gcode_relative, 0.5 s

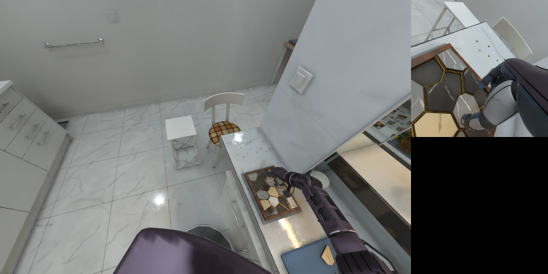R 507 -177 66, 2 1 -100, 67 74 2, 30, tips 13 9 104, 12 67 105, 5 37 62, -8 33 56, -18 33 50. Base. Camera 120 28 767, 56 25 -79, 41 -91 0

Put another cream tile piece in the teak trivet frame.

G91 G1 X-85.6 Y-99.1 Z1.0 A0.0 B-0.1 C-13.3 S26.9
M100 (thumb) -0.9 0.5 0.0
M100 (index) 0.1 2.8 -0.1
M100 (ring) 0.0 0.1 -1.1
